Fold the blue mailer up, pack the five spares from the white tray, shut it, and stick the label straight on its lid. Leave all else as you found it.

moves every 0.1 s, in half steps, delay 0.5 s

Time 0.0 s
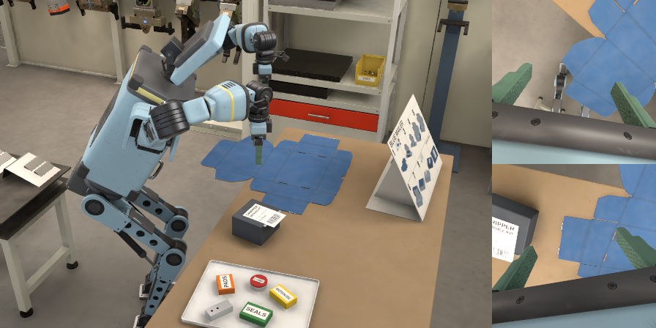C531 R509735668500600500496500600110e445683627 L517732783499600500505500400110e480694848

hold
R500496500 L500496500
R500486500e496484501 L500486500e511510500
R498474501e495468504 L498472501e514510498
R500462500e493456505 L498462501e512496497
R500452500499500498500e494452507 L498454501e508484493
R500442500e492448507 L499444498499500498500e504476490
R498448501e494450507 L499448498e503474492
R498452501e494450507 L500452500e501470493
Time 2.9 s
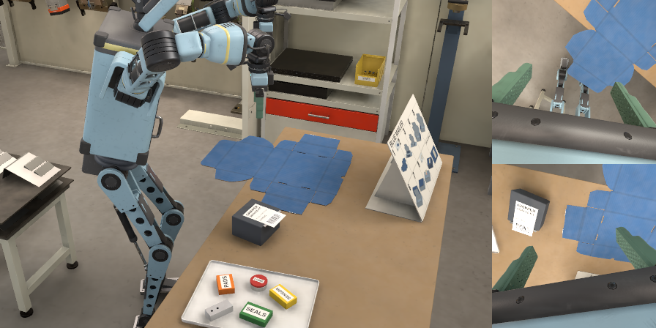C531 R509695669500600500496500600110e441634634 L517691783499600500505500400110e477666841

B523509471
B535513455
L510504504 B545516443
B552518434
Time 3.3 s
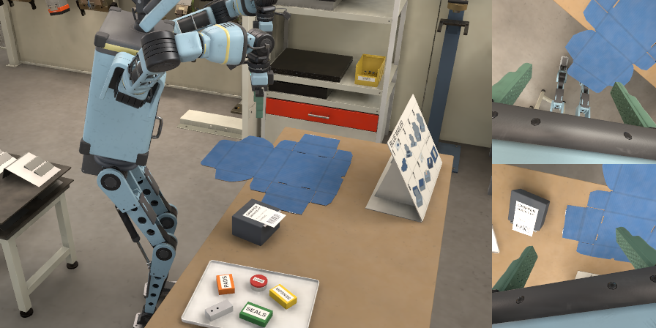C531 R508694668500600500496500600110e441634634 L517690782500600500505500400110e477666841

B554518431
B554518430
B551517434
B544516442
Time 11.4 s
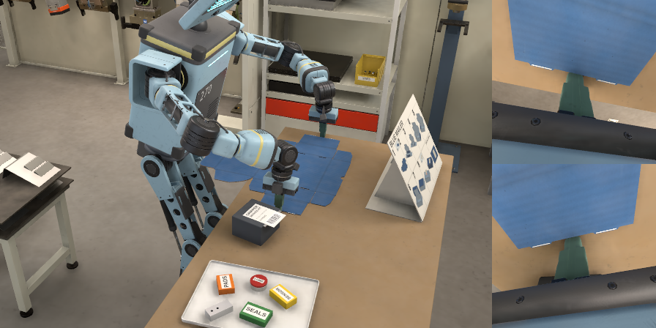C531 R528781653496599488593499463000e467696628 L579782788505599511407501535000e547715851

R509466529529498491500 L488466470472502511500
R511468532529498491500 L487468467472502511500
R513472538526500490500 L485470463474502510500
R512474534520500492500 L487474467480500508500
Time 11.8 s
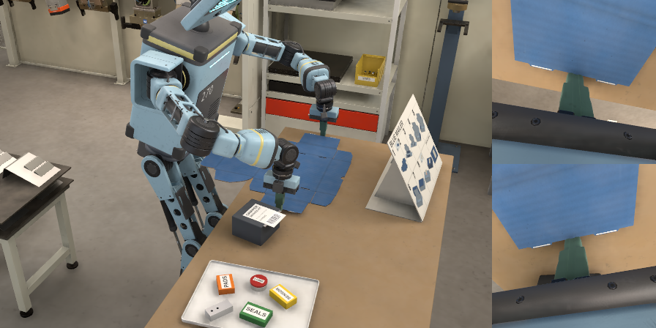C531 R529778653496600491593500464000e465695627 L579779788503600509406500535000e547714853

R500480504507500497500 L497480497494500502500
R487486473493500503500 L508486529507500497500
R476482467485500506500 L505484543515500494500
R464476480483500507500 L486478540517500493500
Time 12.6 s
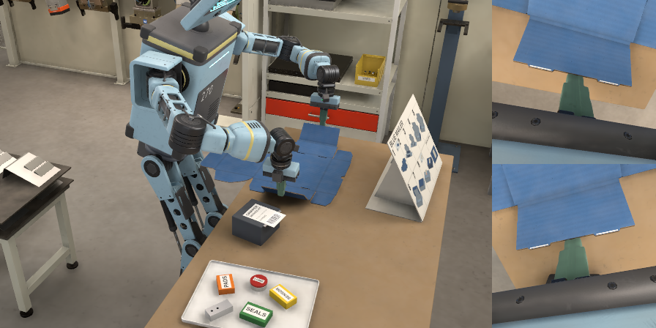C531 R530766657505599512593500464000e457692623 L578767783495599488407500536000e545711858

R478580580490500506500e574536533 L430582455512500497500
R495580536491500506500 L472580474510500498500
R502558514 L492558486
R502532510 L494532491
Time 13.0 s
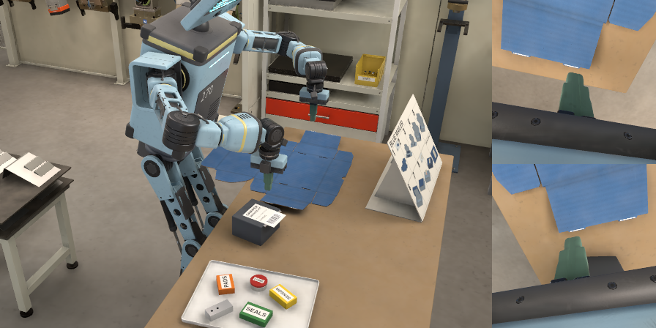C531 R516762663501600500593499464000e452689622 L564763789500600500407500536000e544708863

R504516516 L494516485
R509506522 L490506476
R508504520 L491506478
L493506481
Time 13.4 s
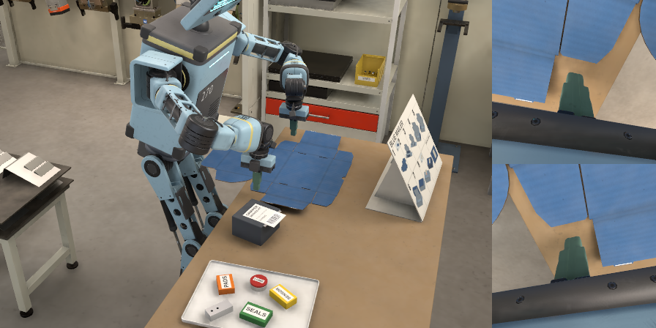C531 R510777679496599491593500464000e466696627 L548778781503600509407500536000e546718852

hold
hold
R507498517507498497500 L493500481
R507492517511498496500 L493492483491500504500
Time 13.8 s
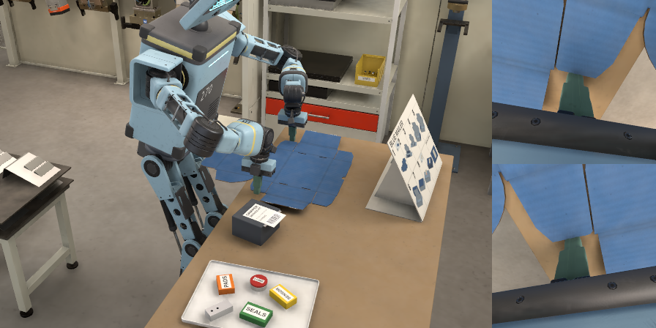C531 R510781681496599489593500464000e469698630 L547782779504599511407500536000e546720849

R507482519513500495500 L493482481486500503500
R508472520515500494500 L492472480483502505500
R510468524522498491500 L490468476475502508500
R511468528530498488500 L489468472470502510500
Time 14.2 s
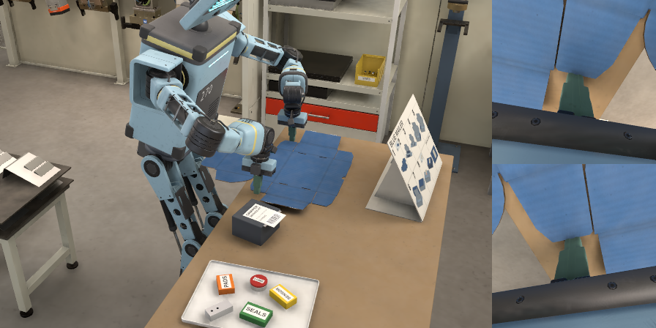C531 R510781681495599488593500464000e470698630 L547782779505599512407500536000e546721848

R512470530535500486500 L488472470467502513500
R513476533537500485500 L487476468463502515500
R514480535537498485500 L486482465461502516500
R513480532533500487500 L489480468464500512500
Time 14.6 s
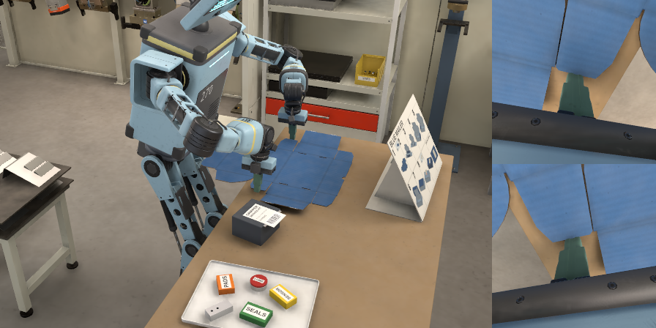C531 R511778682497600492593500463000e467697629 L547779779503600509406500535000e546719851

R513480532526500490500 L489480468475500508500
R514482535515500494500e508496503 L488482464484500504500
R517486543 L485486457
R520492550502500499500 L482492451
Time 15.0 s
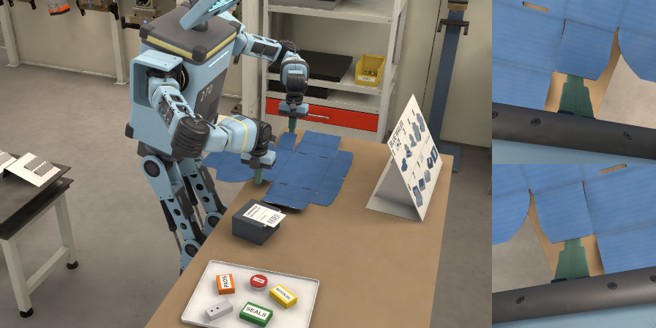C531 R512771686505599513593500464000e458696624 L545772774495599487407500536000e543717858

R522502554500500500500 L480502445503500501500
R522512556498500501500 L479510444504500499500
R519524553494500502500 L480524445506500498500
R517534547493500503500 L483536453507500497500e514522438
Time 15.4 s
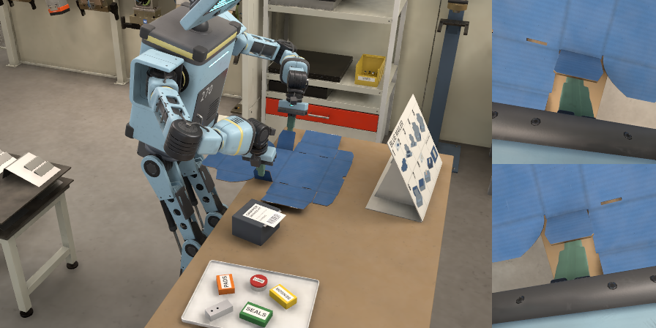C531 R515767693512594531593500464000e455697623 L542768767488594469407500536000e541717861

R513540538491500504500 L485540463509500496500
R509542529493500503500e544516534 L489540472507500497500
R506532519494500502500 L493530481504500499500
R504520509 L496522491
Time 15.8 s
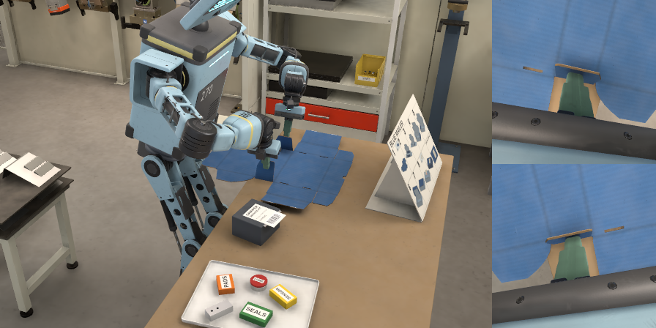C531 R519767705512594531593500464000e466698628 L538768756488594469407500536000e545722849

R501512504 L498512494
R500506500 L499504498502500499500
R499480496496500501500 L501480504506500498500
R498452490491500504500 L504452509509500496500
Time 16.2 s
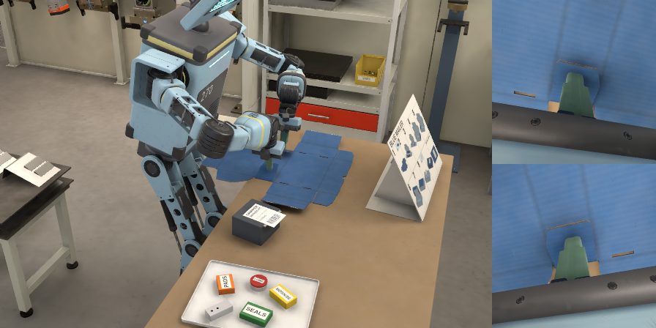C531 R522775713509596525593500464000e477702636 L535776748490596475407500536000e547726838

R502428484491500504500 L512428513509500496500
R509418475493500503500 L523420514508500499500
R525422449493500503500 L552424522508500499500
R541442425491500504500 L579440531510500498500
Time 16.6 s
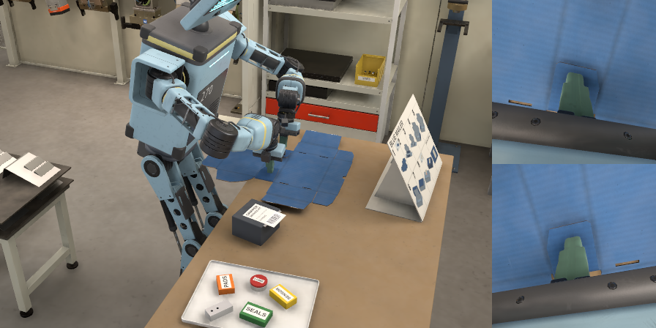C531 R523778714509597524593500464000e479704637 L534779746491597476407500536000e547728836

R558470403491500504500e484470487 L607468537509500496500
R569496388491500504500e488484492 L626494540509500496500
R575514386489500504500 L633514537511500496500
R579526386489500504500 L634524532511500496500
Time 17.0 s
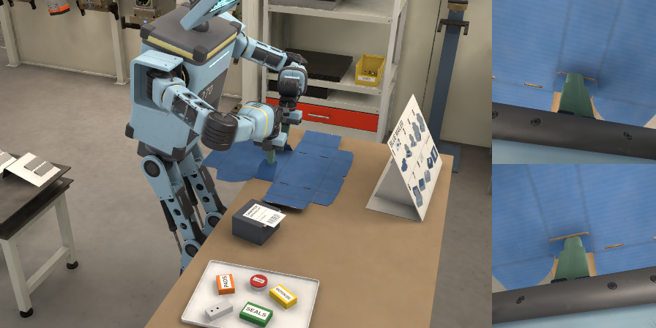C531 R524764711507598518593500464000e479695636 L537765749494598482407500536000e551721834

R581532392491500504500 L634532528511500496500
R581534396491500504500 L631532525511500496500
R572532411490500502500 L614530521509500494500
R556524430492500501500 L588524516507500495500
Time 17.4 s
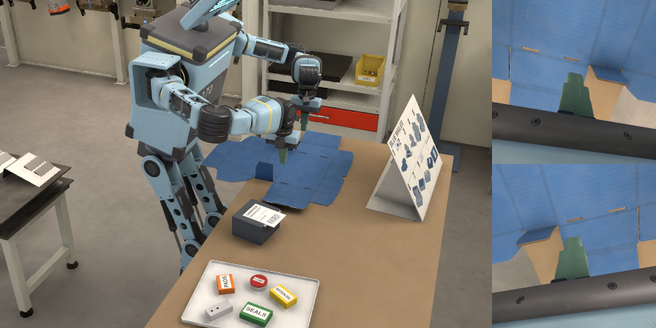C531 R535756691505599511593500464000e476689633 L559758756496599489407500536000e553713837

R531514459494500500500 L551514510
hold
hold
R501500502
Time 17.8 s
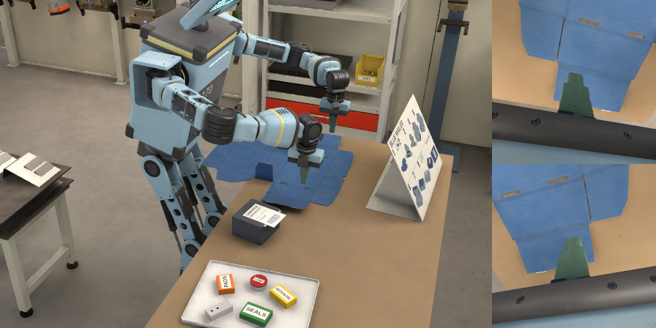C531 R552762667501600504593501464000e481692637 L588763762498600497407499536000e555710832

hold
hold
hold
R504526505494500502500 L502526495506500498500e502502484
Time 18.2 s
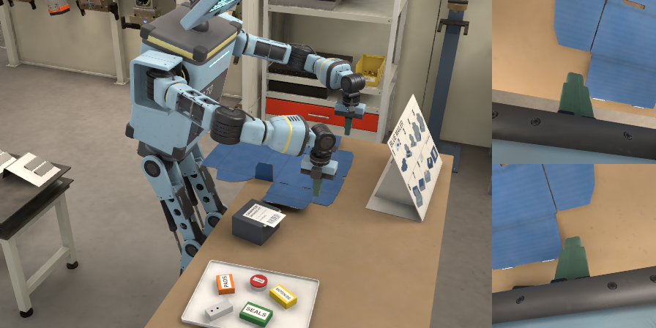C531 R560765657500600500593500464000e486694641 L600766764499600500407499536000e556710826

R510552509489500504500 L504552490511500496500
R513566512487500505500 L506564487513500495500
R513558512489500504500 L508556488513500495500
R508544510493500503500 L503544490
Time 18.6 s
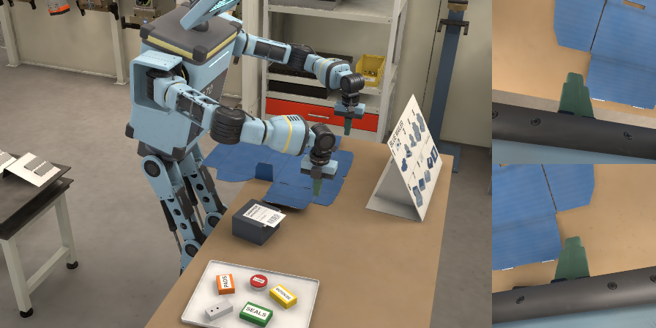C531 R560765658500600500593500464000e486694642 L600766764500600500407500536000e556710826

R504530509 L496530491
R506514515 L493514483
R508510525 L490506476
R509510527 L494504481500500500500
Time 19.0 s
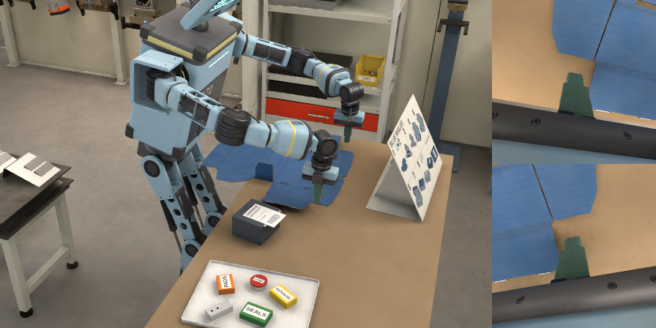C531 R562774659497600494593500464000e490699647 L601775762502600506407500536000e555712821

hold
hold
L498504490
hold
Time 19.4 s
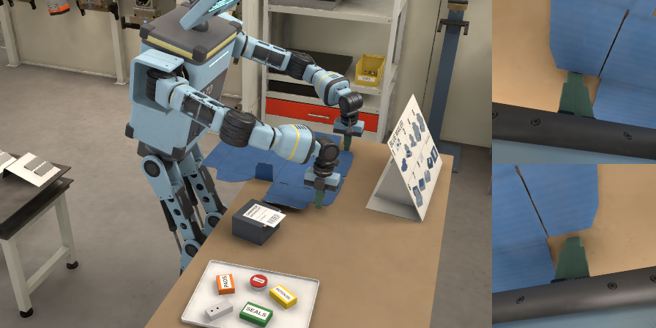C531 R564780660496599490593500463000e493702651 L600782759504599510407500536000e554715815

R506502521 L497498486
R506494519507498497500 L495492483494502502500
R506482519511498496500 L494482481491502504500
R506472521515498494500 L492472480486502503500
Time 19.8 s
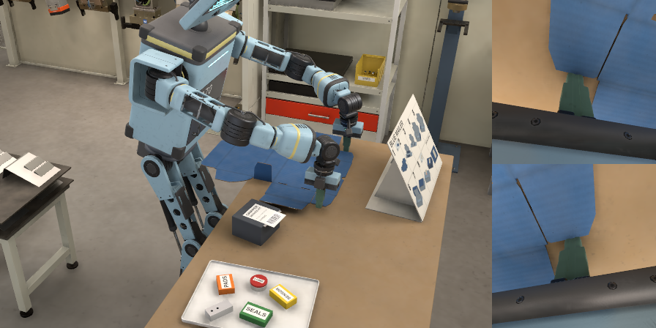C531 R564780661496599488593500463000e494702653 L600782758504599511407500536000e554715814

R508468525520498492500 L490466476479502506500
R509470529528498489500 L489468472471502509500
R511472532532498489500 L487472468468502511500
R512476534534498488500 L486478465467502513500
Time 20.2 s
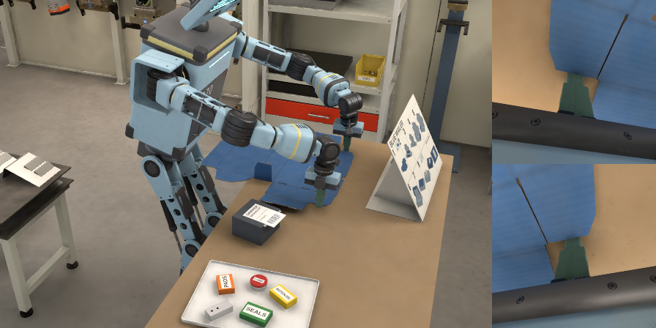C531 R564780661496599489593500463000e494702652 L600782758503599511407499535000e554715814

R512480536537500485500 L486480465465502514500
R512482534535500486500 L487482467465500514500e496510523
R513480532528500489500e489502489 L489478468471500509500e497504514
R514480535517500493500e503496503 L488480466483500505500e499502496
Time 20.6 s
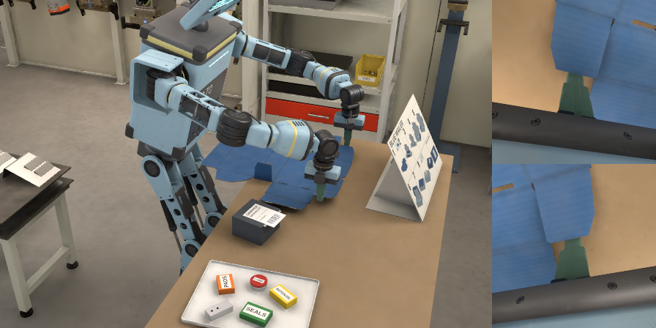C531 R565773663501600502593500463000e491700647 L600775756499600497407500535000e555713819

R516484541507500497500 L485486457e501500480
R519492548 L481492454
R521500552 L481500447
R522506556496500501500 L479508444502500499500
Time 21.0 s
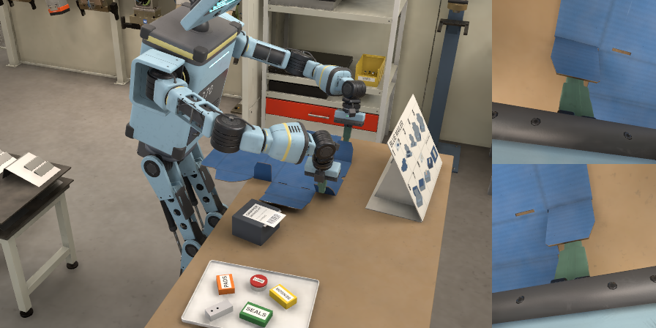C531 R567768670511596527593500464000e486702643 L597770749489596473407500536000e554715823

R520522555494500502500 L478522444506500500500
R518534549493500503500 L482534451507500497500
R513542538491500504500 L486540460507500497500
R510544530491500504500 L488542470507500497500
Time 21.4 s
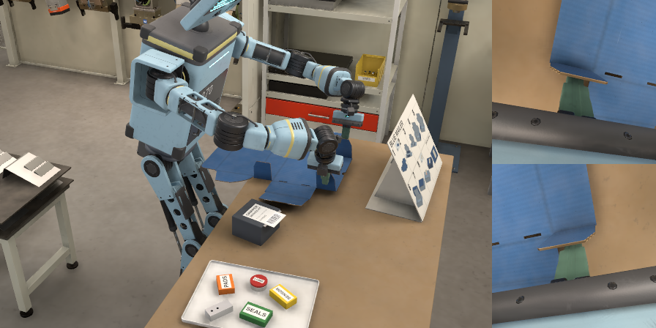C531 R571766679512594532593500464000e488701645 L593767740488594469407500536000e554715820

R506534519 L493534481506500498500
R503524512498500501500 L496524489
R501514504 L498514494
hold
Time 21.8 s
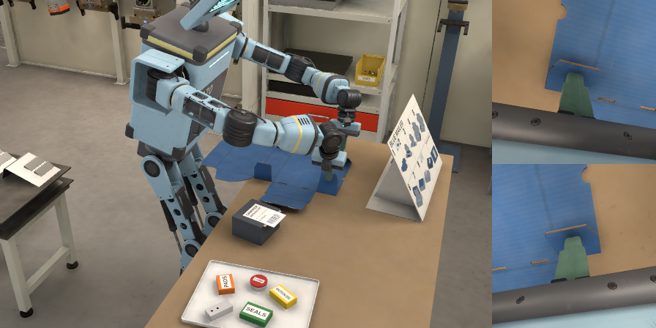C531 R575771690510596528593500464000e495703653 L589773729489596473407500536000e553717810

R499486498496500501500 L501486504506500498500
R497460493491500504500 L504458509509500496500
R487452505491508504500 L508434510507498495500
R472462526494520507540 L510426509500498494500e515462520
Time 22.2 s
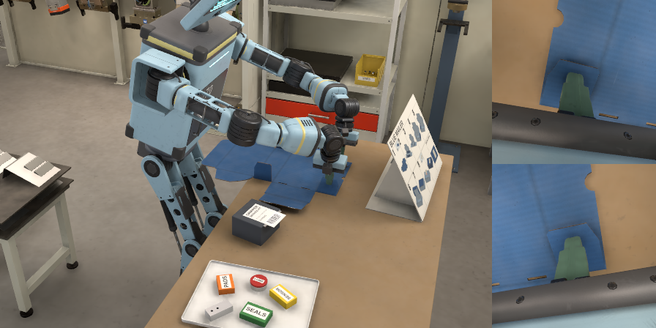C531 R576777694509597524593500464000e498706660 L587779725491597476407500536000e551719803

R463474536493544514540 L519428510496498495500e515464522
R463480536491570521540 L529436514496498495500e513468516
R460490540491586525540 L543458517496498495500
R460492540489592526540 L569474522493498494500
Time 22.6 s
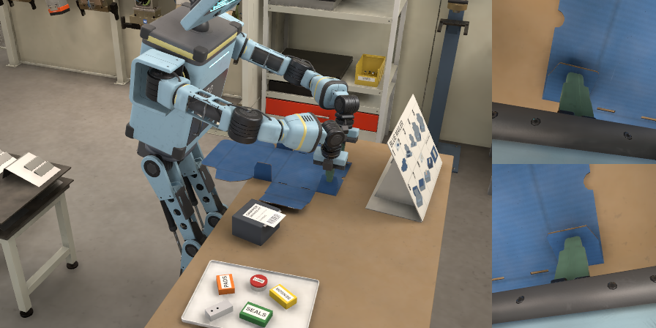C531 R576772693508598520593500463000e499703660 L588773726493598480407500536000e552717803

R456502541487596527540 L572500523493500494500
R454508542486598529540e516492530 L557526518496500495500
R456510541488598529538e516496528 L537546511496498495500
R460510540489594526500 L517564506495498493500
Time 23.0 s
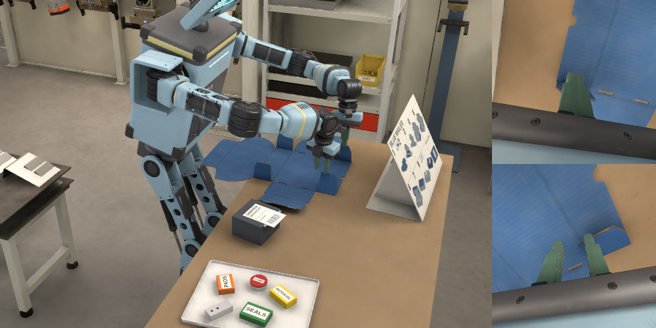C531 R568767701503599513571507430036e499697658 L593759729497597477406505535000e555709807

R465510531491574521500 L505560502
R483504516494536511500 L500528500499498496500
hold
L500502500500500500500
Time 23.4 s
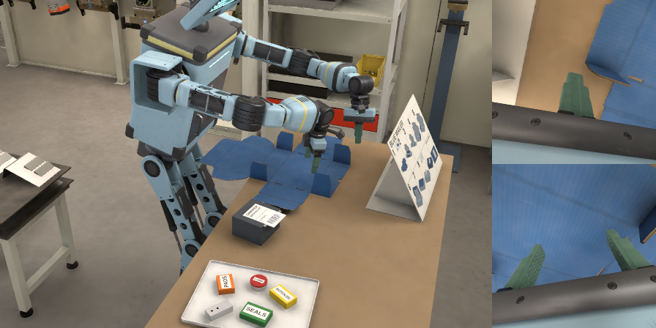C531 R558767710489599506507507400093e502695662 L606760732501596473406510534000e556707805

hold
hold
R484528493 L487508477
R471552488 L476518458
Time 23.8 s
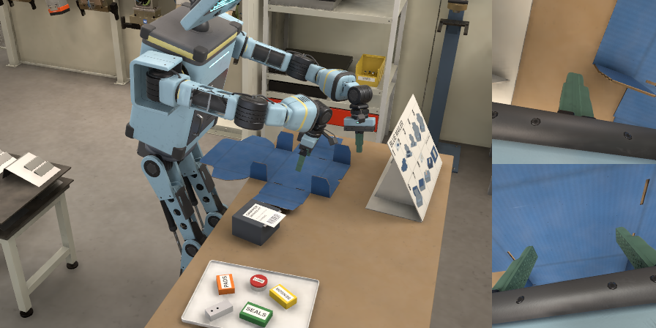C531 R553769715481598507464500407110e504695666 L607769733504596471406514532000e554712806

R476552488 L478522466
R491534495 L487512490
R500526500 L489500509500508500500
R501526502 L484486513500516500500
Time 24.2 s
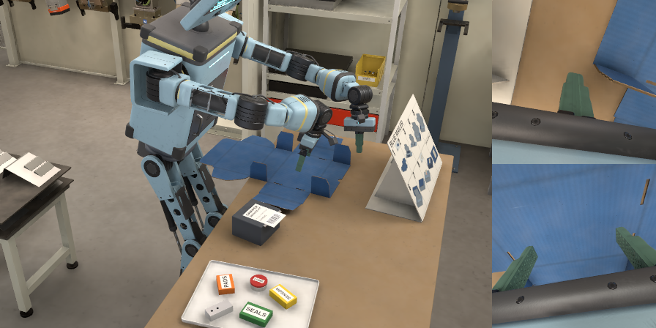C531 R553769715481598507464500407110e504695666 L608770733504596471406513532000e554712806

R500518500 L475470512501514502500
L470462512502506506500
R498518501 L465462514503502507500e510486535
L456464520503502507500e508488540
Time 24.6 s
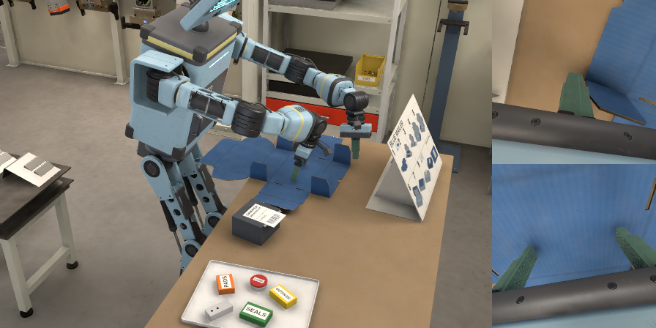C531 R549779713481598507464500407110e502700663 L603773727504596471406513533000e553714802

L448470525503502507500e505494545
L442478528504502509500
L440494528504502509500
L440504528504502509500
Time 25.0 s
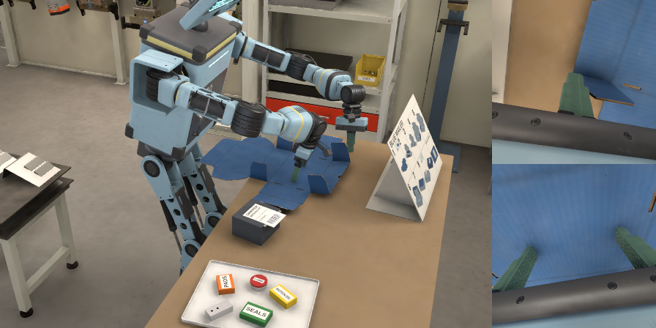C531 R549780713481598507465500406110e502701664 L598766730500596472409511540000e554713808

L442516528504502509500
L447524524504502509500
L466522516
L487508505
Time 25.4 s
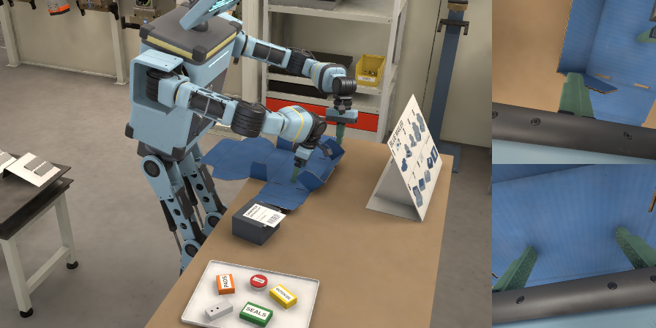C531 R549780713481598507465500406110e502701664 L586761736495596474409506542000e555712817

L508478499501502504500
L514450498
L503446518501502504500
L480462542
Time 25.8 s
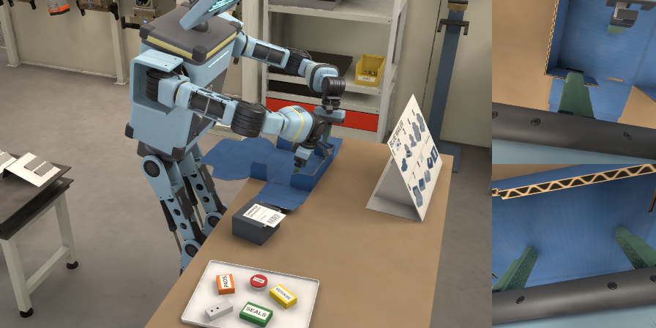C531 R549780713481598507465500406110e502701664 L574764741489597476410500543000e554715825

L446482565501500504500e491492573
L417496577502500506500e480498590
L396508574503502507500
L387518561503502507500
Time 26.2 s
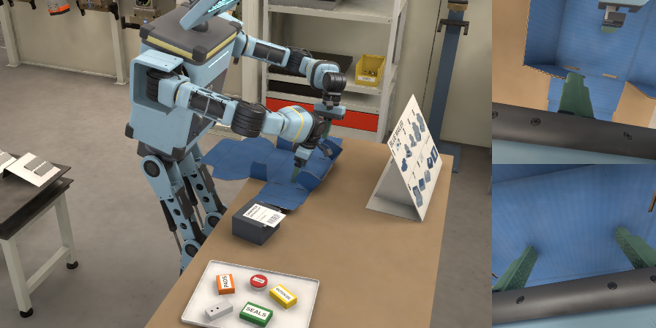C531 R549780713481598507465500406110e502701664 L574758742487597477410499544000e554714825

L381528552503502507500
L383536543503502507500
R498518501501502502500 L399548528503502507500
L418558509503502507500
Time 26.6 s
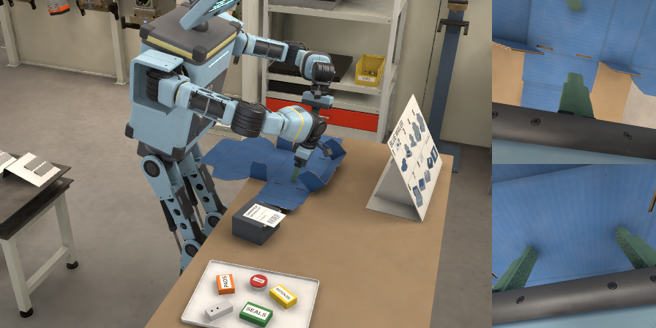C531 R549780713481598507465500406110e502701664 L561754756485597479410495544000e553712840

L450564488502502506500
L478560472501502504500
L502530473e508514471
L520496481
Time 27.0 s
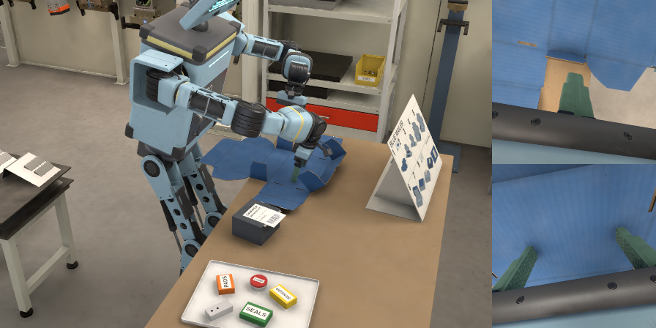C531 R549780713481598507465500406110e502701664 L536761768480596481411491545000e546715853

L529472486
L533460485
L542458481
L550462475497498497500
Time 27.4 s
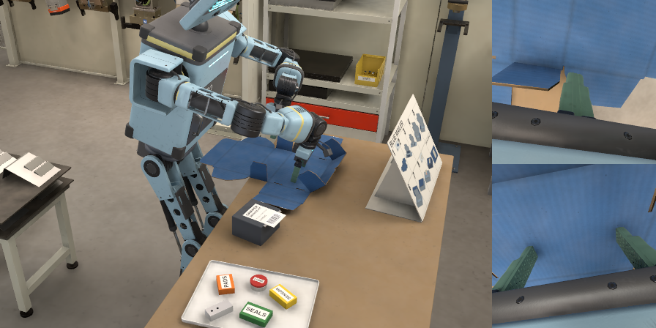C531 R549780713481598507465500406110e502701664 L526773765477596483412487546000e543723851

L559470474
L564480472
L570494470499498496500
L570506470
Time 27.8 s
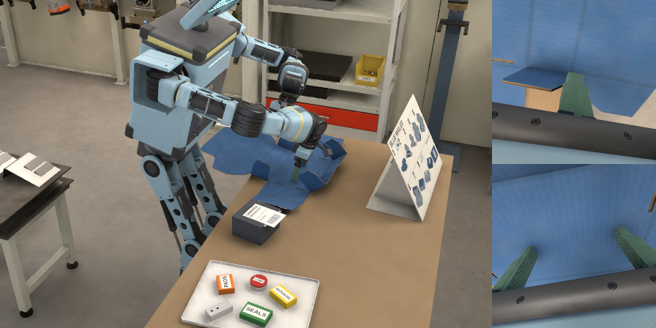C531 R549780713481598507464500407109e502701664 L531767762476596483412486546000e546721848

L566524471500500496500
L560536473500500496500
L541540484
L517536495
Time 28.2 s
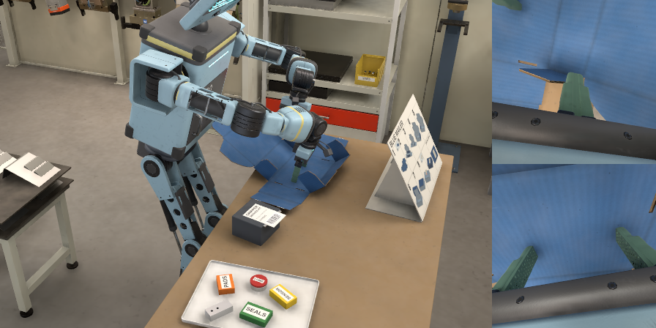C531 R550780713482598507463500407109e502701664 L542760756477596482412487546000e549718843

L501530502
hold
hold
L490524508507516506500
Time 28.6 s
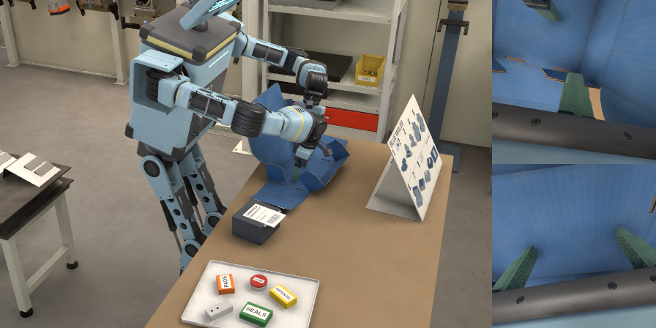C531 R550780713482598507463500407109e502701664 L556762750480596480411491545000e552717836

L489524511510532509500
L489524511509538507500
L489524511506536504500
L491524510502534499500
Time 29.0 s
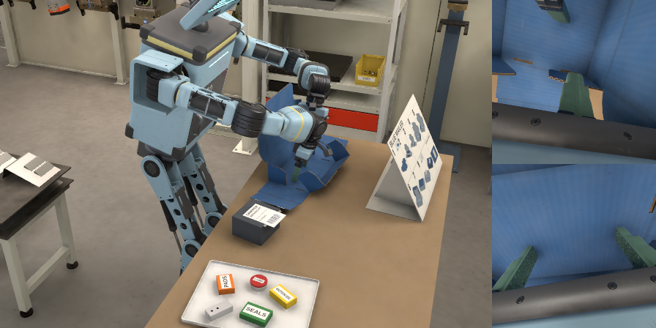C531 R550780713482598507463500407109e502701664 L558763749481596480411492545000e552718834

L491524510498530494500
L491524510491516489500e493504526
L491524510485500484500
L493522509488484487500
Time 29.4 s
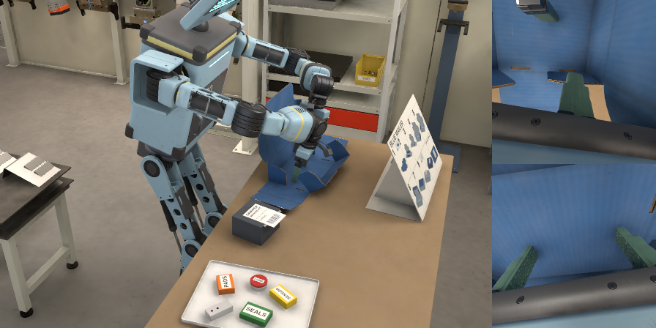C531 R550780713482598507463500407109e502701664 L557763749476596487423489562000e553717831

L495522509494472496500
L494524507501480502500
L493524503503492503500
hold
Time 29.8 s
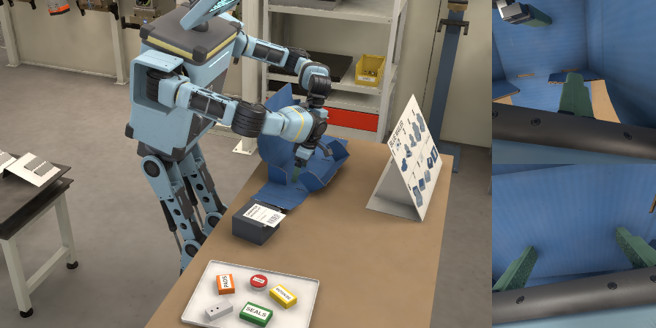C531 R550780713482598507463500407109e502701664 L557764750482597484432499574000e553716832

hold
R505482496 L494522502501486504500
R520446492503498501460 L494520500501472504500
R555424493509504490460 L494520502503468503500
